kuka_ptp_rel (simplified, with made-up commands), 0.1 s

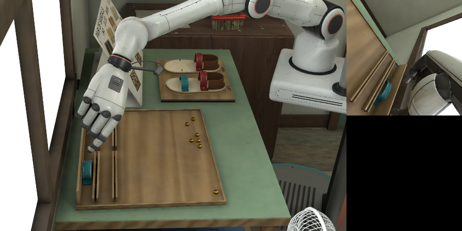R joints -50 63 37 16 50 -99, 595 727 118, 45 15 -88, -35 94 -2, 48, tips 22 19 177, 21 114 178, 9 62 105, -14 57 94, -30 55 85. Torso joints 533. Base. Camera 86 1765 923, 23 -81 -54, -96 -29 4

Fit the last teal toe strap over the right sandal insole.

PTP_REL {A1 -0.21, A2 2.60, A3 -3.34, A4 -0.32, A5 0.45, A6 -0.21}
GRIP(47.9)
